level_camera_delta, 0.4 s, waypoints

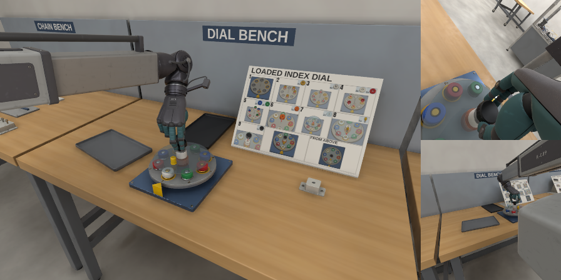R -98 376 649, 0 100 1, -11 1 -99, 31, tips 14 24 122, 24 70 123, 6 70 123, -8 28 64, -17 31 57. Base. Camera 494, -1 50 87, 100 3 0

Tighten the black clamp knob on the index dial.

R500500500500501500504t500498500i500502500m500502500r500500500l499500500 B500500500
